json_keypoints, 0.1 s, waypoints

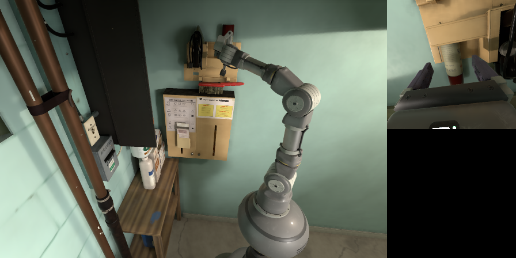R 531 -134 1742, 70 -69 -18, 71 71 0, 94. Camera -199 672 1973, 65 -52 -55, -62 -78 0
{"arm": {"points": [447.0, -50.4, 1763.0, 490.5, -174.1, 1741.7, 570.9, -93.3, 1741.8]}}

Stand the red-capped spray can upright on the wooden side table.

{"arm": {"points": [447.1, -50.4, 1798.9, 490.8, -174.0, 1777.7, 571.1, -93.2, 1777.8]}}
